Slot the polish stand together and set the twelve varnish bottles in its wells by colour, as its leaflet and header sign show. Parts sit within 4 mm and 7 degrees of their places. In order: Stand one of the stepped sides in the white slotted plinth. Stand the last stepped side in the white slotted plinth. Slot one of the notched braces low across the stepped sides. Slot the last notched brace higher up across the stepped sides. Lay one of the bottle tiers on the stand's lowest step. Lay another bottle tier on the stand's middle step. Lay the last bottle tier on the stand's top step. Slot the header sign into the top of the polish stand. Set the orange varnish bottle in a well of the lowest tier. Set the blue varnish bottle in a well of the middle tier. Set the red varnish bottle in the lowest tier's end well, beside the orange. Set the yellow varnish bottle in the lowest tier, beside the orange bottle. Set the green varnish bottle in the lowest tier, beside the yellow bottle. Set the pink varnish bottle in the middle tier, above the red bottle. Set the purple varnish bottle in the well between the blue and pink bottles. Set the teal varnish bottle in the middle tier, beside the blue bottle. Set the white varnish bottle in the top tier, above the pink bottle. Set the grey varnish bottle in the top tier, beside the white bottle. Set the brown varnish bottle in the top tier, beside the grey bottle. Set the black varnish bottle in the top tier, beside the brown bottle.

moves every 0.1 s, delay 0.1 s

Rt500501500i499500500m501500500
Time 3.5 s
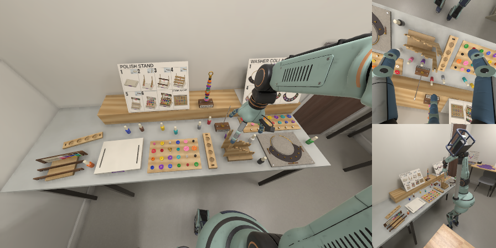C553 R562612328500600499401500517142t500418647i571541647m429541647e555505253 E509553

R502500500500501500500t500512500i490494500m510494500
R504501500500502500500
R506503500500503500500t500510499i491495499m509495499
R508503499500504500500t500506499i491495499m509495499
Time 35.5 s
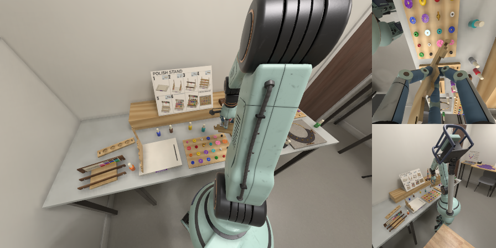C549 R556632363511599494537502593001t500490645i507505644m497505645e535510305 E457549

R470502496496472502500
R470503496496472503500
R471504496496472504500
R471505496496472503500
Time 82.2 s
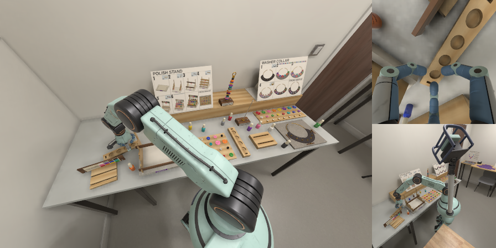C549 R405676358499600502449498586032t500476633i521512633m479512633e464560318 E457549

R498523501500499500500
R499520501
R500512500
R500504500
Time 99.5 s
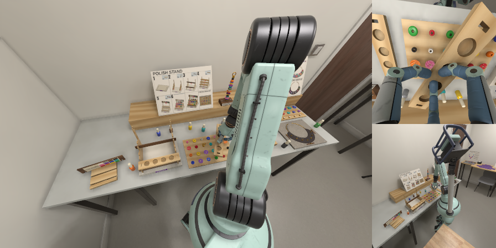C549 R553658357492600502404492527017t500486632i517508632m485508632e543519320 E457549

R438488479500524501500
R437490479500524501500
R437491480500524501500
R436492482500524501500
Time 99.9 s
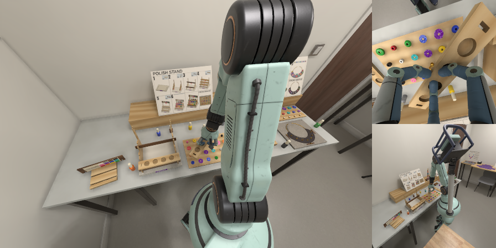C549 R526653348495600505420492559017t500486632i517508632m485508632e529512309 E457549

R436493482501523502500i474491479m525488478
R434495483501522502500
R434496485500521502500
R433497487500520502500
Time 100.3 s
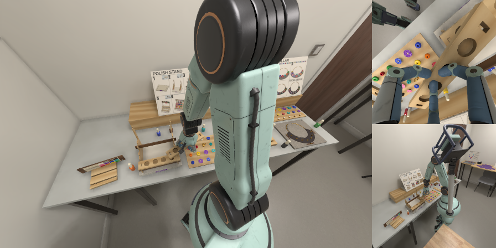C549 R499651341497600509444491582017t500486632i517508632m485508632e518510300 E457549

R433499488501519503500
R436501490501516502500t500514490m525488477
R441501494500513502500
R452502498500509502500
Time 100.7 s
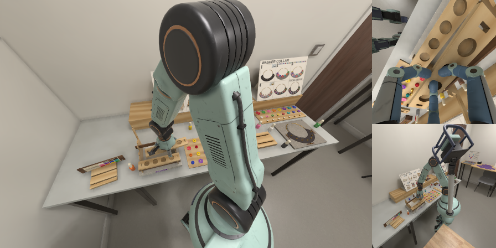C549 R471651336499599511468489594017t500486632i517508632m485508632e506513298 E457549

R467504500500505502500t500513490i473492478m526488476
R482507501500503501500
R492509501m525489477
R498507500
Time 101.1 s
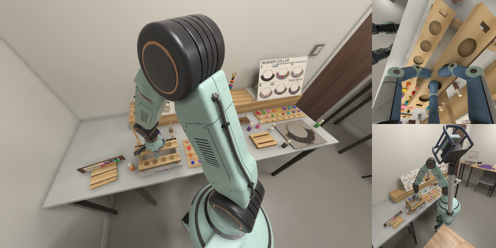C549 R459653336499599511475489596017t500486632i517508632m485508632e498516300 E457549

hold
hold
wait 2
R500501501
R500503502
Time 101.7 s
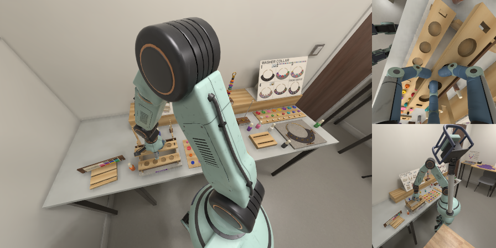C549 R459654336498599511475488596017t500486632i517508632m485508632e497517301 E457549

R500504502t500512491i473493478
R500504502500499500500
R500504502
R499504502
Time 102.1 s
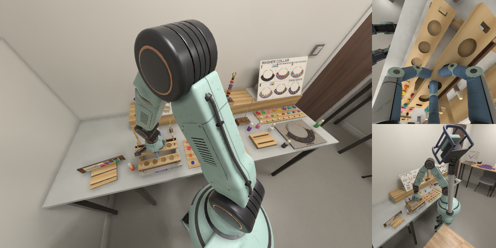C549 R459656337498599511475489596017t500486632i517508632m485508632e496518302 E457549

R499504502
R500504501
R500504501
R500504501
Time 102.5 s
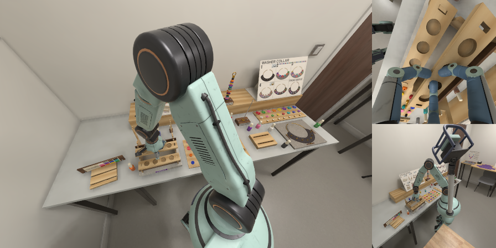C549 R459658338498599511474489596017t500486632i517508632m485508632e495520303 E457549

R500503501
hold
Rt500511492
hold
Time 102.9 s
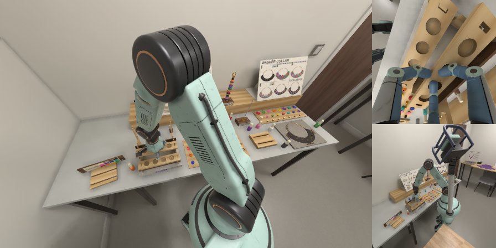C549 R459659338498599511474489596017t500486632i516508632m485508632e494520304 E457549

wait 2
R500500500
R500501500
hold
R501501500
R500501500t500511493i472494478m526489476
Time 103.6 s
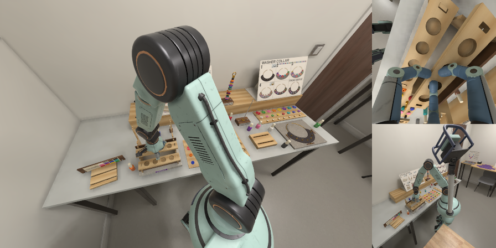C549 R459659338498599511474488596017t500486632i516508632m485507632e494520304 E457549

hold
R499500500
R499500500
R499501500
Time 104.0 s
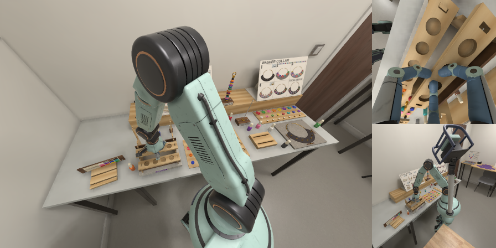C549 R459660338498599511474489596017t500486632i516508632m485508632e493521304 E457549

R499501500
hold
R499500499
R500501499
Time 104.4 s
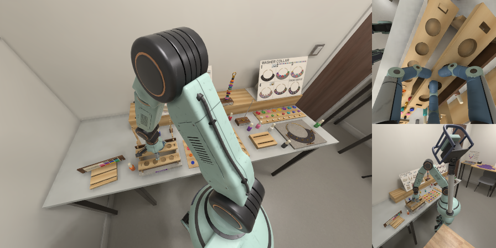C549 R458660338498599511474489596017t500486632i516508632m485508632e493521304 E457549

hold
R501500501t500510494i472495478
R501500501
hold
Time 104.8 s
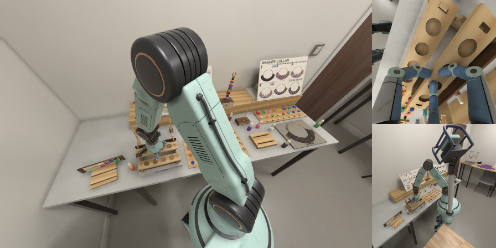C549 R458660338498599511474489596017t500486632i516508632m485508632e493521304 E457549

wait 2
R500501500
R500502500
R500503500t500509494m526490475
R501504500
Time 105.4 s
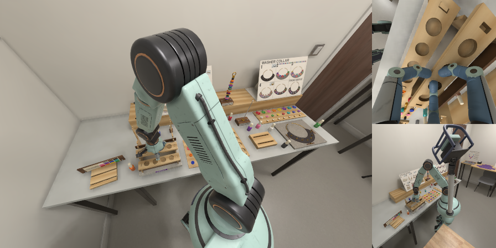C549 R459661338498599511474489596017t500486632i516508632m485508632e492521305 E457549

R501504500
R500504500
R500503500
hold
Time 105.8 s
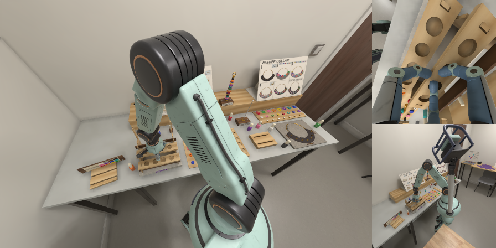C549 R459662338498599511474488596017t500486632i516508632m485508632e491522306 E457549

Rt500508495i471495478
hold
hold
R500500500
Rm527490475
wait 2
Rt500505497i481494487m518493486
Rt500501499i496499498m504499498
Rt500498500i501501500m499501500
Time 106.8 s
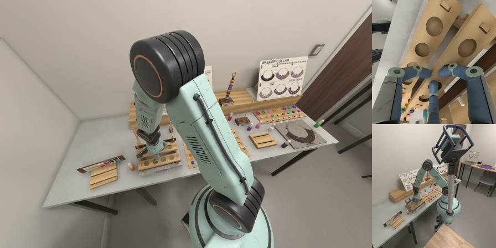C549 R459662338498599511474489596017t500486632i516508632m485508632e492522305 E457549

Rt500496500i503502500m497502500
Rt500493500i505503500m495503500
Rt500493500i506503500m494503500
Rt500496500i502502500m497502500
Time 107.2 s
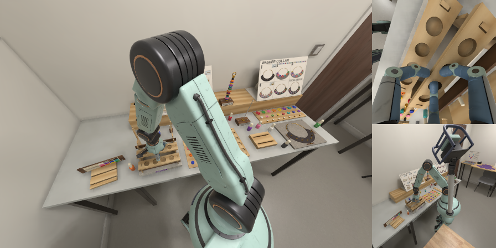C549 R459662338498599511474489596024t500481632i519510632m483510632e492522305 E457549

Ri499500500
hold
hold
R500494500t500498500i501501500m499501500
R501488500
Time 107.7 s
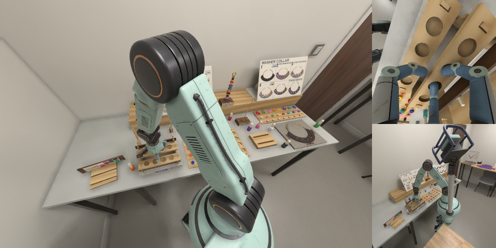C549 R459662338498599511474489596030t500477632i520511632m480512632e492522305 E457549

R508488500500498500500
R518492500500496499500
R532493501500493499500
R545492504499490499500
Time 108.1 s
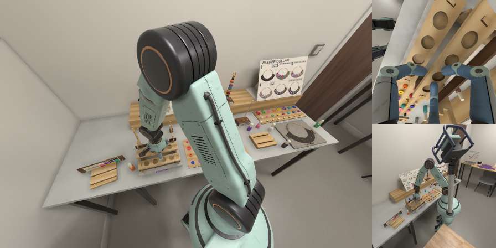C549 R464658338498599511470488595033t500475632i521512632m479512632e496519303 E457549

R555492507499486499500
R561493509499482499500
R563494511499479499500
R562495513499478499500
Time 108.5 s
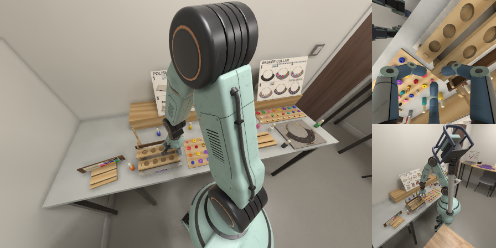C549 R488654341496599509449490586033t500475632i521512632m479512632e509514303 E457549

R563497515499477498500
R563499516500476498500
R563501516500475499500
R563503517499474499500
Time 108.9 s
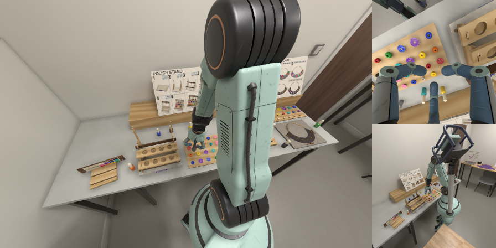C549 R515653347493600506423491563033t500475632i521512632m479512632e522511305 E457549

R563504519499473499500
R562506519500474499500
R562508519500475499500
R561510519500476499500
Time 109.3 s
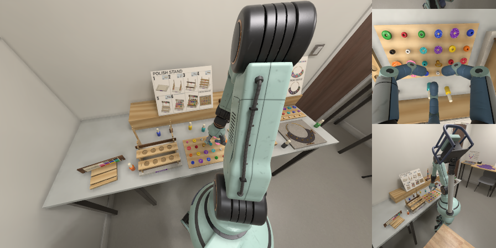C549 R541655355490599502405490529033t500475632i521512632m479512632e534514313 E457549

R561512520500477500500
R561514521500479500500
R560517521501481500500
R558520520501484500500
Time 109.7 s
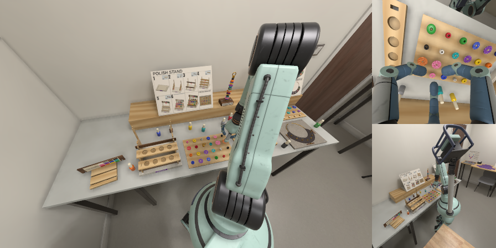C549 R567660363488599499401488497033t500475632i521512632m479512632e549522323 E457549

R556523519500488499500
R550524518500492499500
R539522514501496499500
R527519510
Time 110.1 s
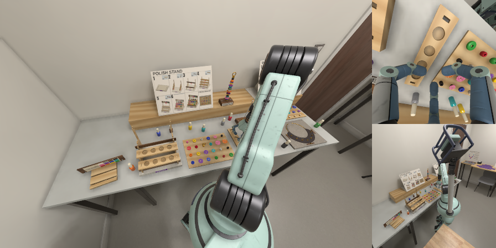C549 R590669370487599497403487481033t500475632i521512632m479512632e565534332 E457549

R515516506
R506513503500500499500
R501507501
hold
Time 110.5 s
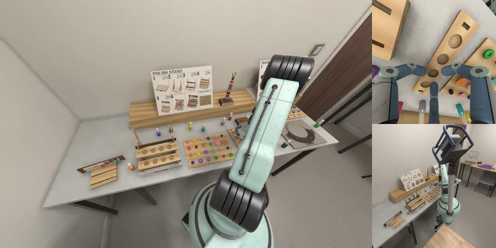C549 R595676372488599497403488480033t500475632i521512632m479512632e571541335 E457549

R500500500
hold
hold
R500511500
R499521500
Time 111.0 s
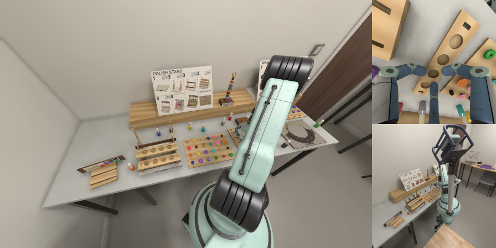C549 R595676373488599498403488480033t500475632i521512632m479512632e571542336 E457549

R499524501
R500520501
R500512500
hold
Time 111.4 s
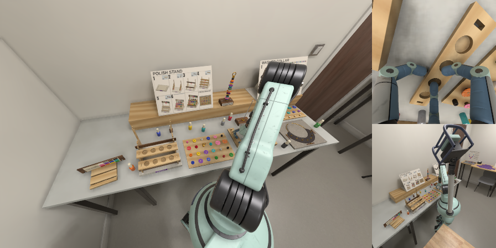C549 R595685373488599497403488480033t500475632i521512632m479512632e573548339 E457549

hold
Rt500505500i496498500m504498500
hold
Ri496498500m504498500
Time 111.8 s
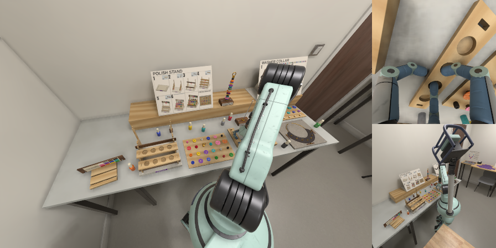C549 R595686373488599498403488480029t500478632i520512632m481511632e573549340 E457549

Rt500503500i496497500m504497500
Ri496497500m504497500
Rt500503500i496497500m504497500
Rt500503501i500501500m500501500
Rt500502499i495498497m505498497
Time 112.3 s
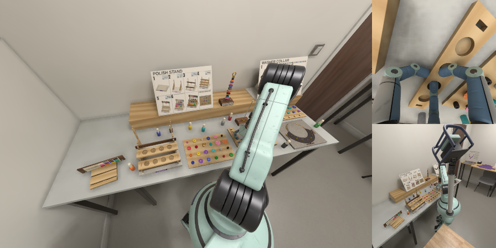C549 R595686373488599498403488480019t500482632i516508633m485508633e573548340 E457549

Rt500508494i485492489m515492489
Rt500514489i478487481m522487481
Rt500516488i475487478m524487478
Rm525488478
hold
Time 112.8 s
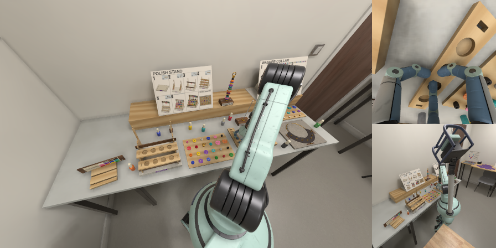C549 R595686373488599498403488480017t500484631i516506632m484506632e573549340 E457549

Ri475490479
hold
hold
R498491499500501500500
R494482498500502500500
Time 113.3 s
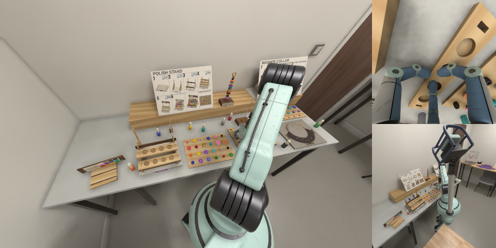C549 R595686373488599498403488480017t500484631i515507632m485506632e573549340 E457549

R483474496500505500500
R470468494500508500500t500514489m525490478
R458466492499512499500
R450467490499515499500
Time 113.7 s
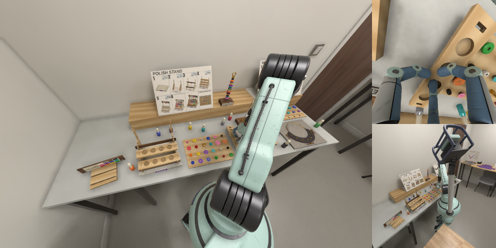C549 R588675371489599499401489487016t500485631i515507633m485507633e566539335 E457549

R446470488499516500500
R445473487500518500500t500513491i474490477
R443476487500520500500
R442477488499521500500
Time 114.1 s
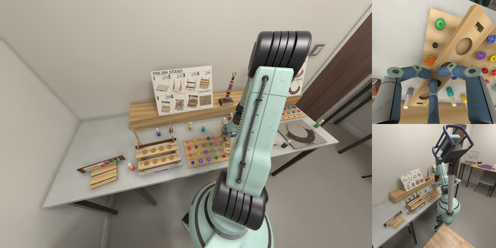C549 R566662366491600501401491512016t500486630i516507633m485507633e550524326 E457549

R442479488499521500500
R441481487500522500500t500512492m526490477
R440483487500523501500
R439485488500523501500
